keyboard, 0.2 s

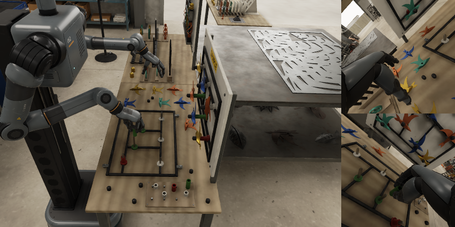R -138 775 869, 5 100 1, 100 -5 3, 10, tips 16 34 123, 25 60 124, 6 60 124, -13 42 57. L -81 761 1368, -1 100 0, -99 -1 16, 96, tips 17 13 122, 29 -106 123, 6 -107 125, -18 -107 121. Base. Camera 913, 2 62 79, 100 -4 0

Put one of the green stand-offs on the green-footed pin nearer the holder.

R> a5 f2 w8 e2 x10
